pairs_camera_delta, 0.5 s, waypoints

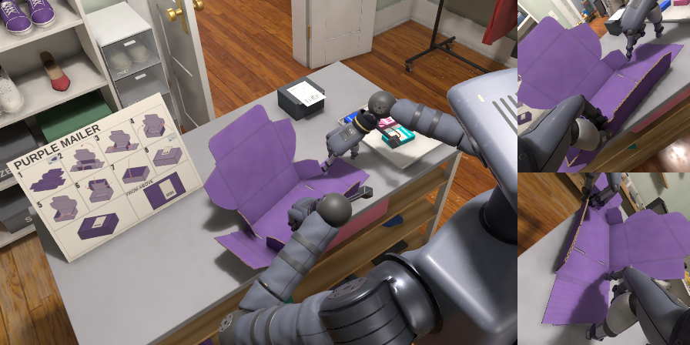R 234 -30 1317, -1 51 86, -91 35 -22, 59, tips 15 -4 124, 22 106 124, 5 35 69, -9 30 66, -19 31 64. L 135 142 1143, 8 68 73, 49 61 -63, 0, tips 16 -39 124, 21 -53 126, 4 -49 124, -12 -44 120, -27 -49 109. Base. Camera 988, -8 -68 -73

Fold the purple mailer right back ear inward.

R: position x=-25 y=+31 z=-43 rotation rx=+13.7 ry=-5.6 rz=+3.2 grip=+2 thumb thumb_x=+0 thumb_y=+0 thumb_z=+0 index index_x=-4 index_y=-3 index_z=+0 middle middle_x=+0 middle_y=+5 middle_z=-5 ring ring_x=-2 ring_y=+6 ring_z=-6 little little_x=+0 little_y=+4 little_z=-7 | L: position x=+1 y=+0 z=+2 rotation rx=-0.1 ry=+0.2 rz=+0.1 thumb thumb_x=+2 thumb_y=-32 thumb_z=-16 index index_x=-2 index_y=+24 index_z=-12 middle middle_x=+1 middle_y=+5 middle_z=-3 ring ring_x=+1 ring_y=+2 ring_z=-1 little little_x=+0 little_y=+0 little_z=+1
